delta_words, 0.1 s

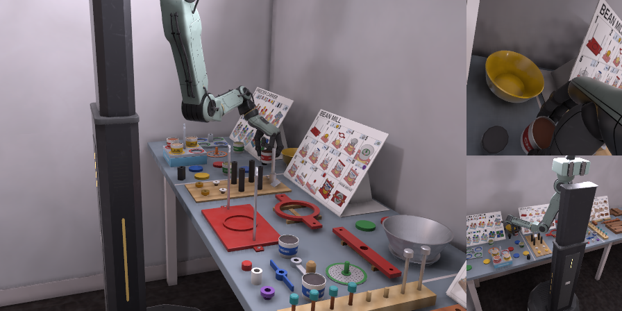R 153 530 1784, 0 100 0, 91 0 -41, 44, tips 19 22 149, 31 85 150, 8 85 150, -13 49 74. Base. Camera 600, 1 29 96, 100 -2 0

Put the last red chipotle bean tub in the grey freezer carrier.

R left 36 up 13 away 9 ccw 9 close 15t501513498i499494499m500494498r500501497 B500500500
